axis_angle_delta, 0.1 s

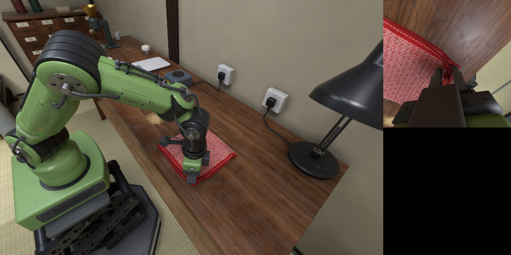R 340 -287 795, 0 -1 -100, -71 -71 0, 29. Camera 132 -516 1295, 47 56 -68, 78 -62 3

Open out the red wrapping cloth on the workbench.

position: 0.1 0.2 -0.2; rotation: 0.93 0.16 0.32 0.1; gripper: 2.3
